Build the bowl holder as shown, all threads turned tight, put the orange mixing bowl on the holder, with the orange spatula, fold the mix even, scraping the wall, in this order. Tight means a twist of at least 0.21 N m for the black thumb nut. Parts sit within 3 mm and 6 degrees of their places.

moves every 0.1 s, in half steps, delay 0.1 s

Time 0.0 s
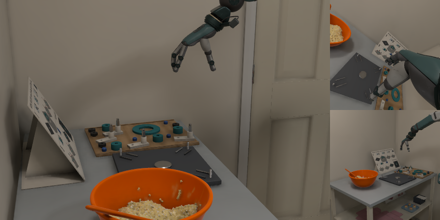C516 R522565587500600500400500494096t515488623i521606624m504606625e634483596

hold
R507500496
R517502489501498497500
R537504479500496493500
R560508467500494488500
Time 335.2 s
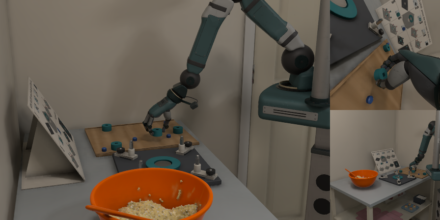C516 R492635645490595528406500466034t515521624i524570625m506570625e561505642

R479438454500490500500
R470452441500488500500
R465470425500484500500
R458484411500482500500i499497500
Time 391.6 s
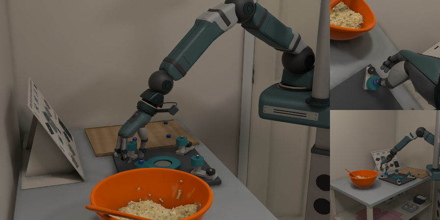C516 R476626554505600503413505451027t515525624i524568625m507568626e558520605

R501512502
R499500503
R506492506499500503500t501502500
R519486512498500504500
R527490516497500507500t501500500
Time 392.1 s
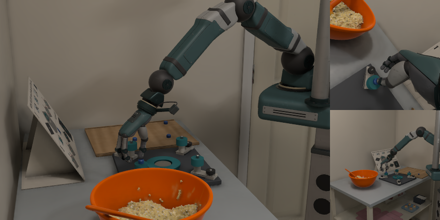C516 R476625555504600503413505451026t515527624i524568625m507568626e559519605

R526506515t500499500
R515518509499500503500
R507524503
R503520501
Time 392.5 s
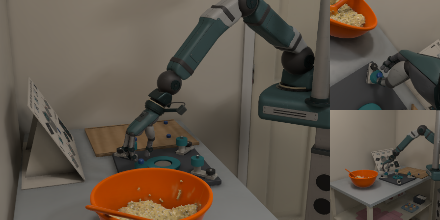C516 R480627557501600501413502451026t515527624i524567625m507568626e561515607

R500510500
hold
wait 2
Rt500505500i500495500m499494500
hold
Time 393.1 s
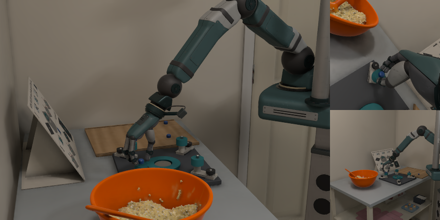C516 R481629557502600501413502451026t515526624i524567625m507568626e560516606

Ri500495500m500494500
Rt500504500i500495500m500494500
Rt500504500i500495500m500494500
Ri500495500m500494500
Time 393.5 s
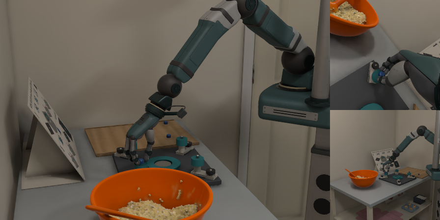C516 R481629557502600501413502451015t515531624i524562626m506561626e560516606

Rt500501500i500499500m500498499
Rt500505498i499498499m500497498
Rt501510497i499496498m500496497
Rt501513496i499494498m500494497
hold
Ri499494498
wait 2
R500494500
R500490500
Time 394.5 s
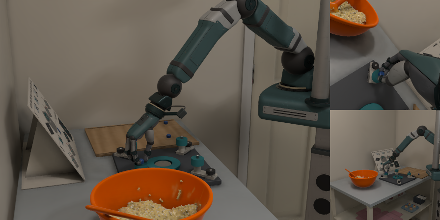C516 R480629557502600501413502451010t516533624i524559625m507558625e560516606

hold
hold
hold
hold
hold
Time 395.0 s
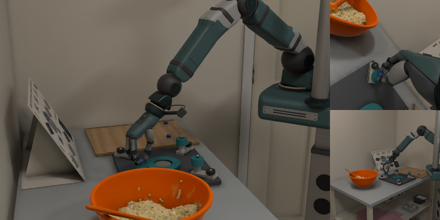C516 R480628557502600501413502451010t516533624i524559625m507558625e560516606

Rt500506498i499497499m500497499
R503502501500500500500t500497501i500502501m500501501
Rt500494501i501505501m500504500
Rt500492501i501507501m500506501
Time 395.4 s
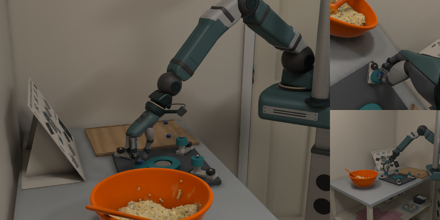C516 R480627557501600501413501451007t515535624i523557625m507557625e561516607

Rt500491500i500510500m500511500
Rt500495500i500507500
R500500500t500497500m500505500
hold
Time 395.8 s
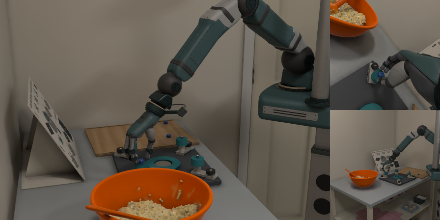C516 R481628557501600501413502451025t515527624i524567625m507567625e561516606

R500488500
R499468503
R497462525500504500500m500499500
R494474565500512500500
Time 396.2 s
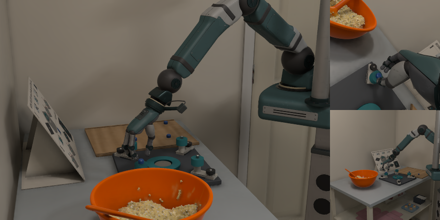C516 R480623557501600501413501451027t515526624i524567625m507568626e562514607

R490490598500516500500t500501500
R487496612500518500500
R487500614500520500500i500499500
R487500614502522499500
